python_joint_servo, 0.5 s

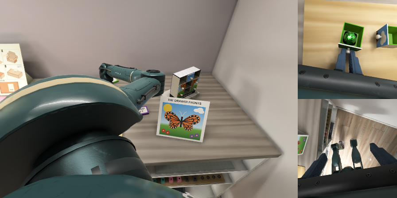R joints 127 31 -97 98 -57 98 -113, 403 -106 351, 0 0 -100, 0 -100 0, 110. L joints 71 27 105 78 -105 -97 116, 139 590 28, -41 -40 -82, -70 71 0, 10. Torso joints 368. Base. Head 57 40. Camera 76 71 506, 42 64 -65, 84 -55 0
right.servo_j([2.210, 0.542, -1.689, 1.706, -1.000, 1.711, -1.968])
right.gripper.move(0.110)
left.servo_j([1.232, 0.473, 1.829, 1.363, -1.839, -1.694, 2.029])
left.gripper.move(0.010)
torso.move(0.368)
base.move(0.000, 0.000, 0.000)
head.move(0.988, 0.705)

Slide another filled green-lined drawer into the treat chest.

left.servo_j([1.268, 0.435, 1.763, 1.424, -1.873, -1.703, 1.935])
left.gripper.move(0.000)
head.move(0.987, 0.705)
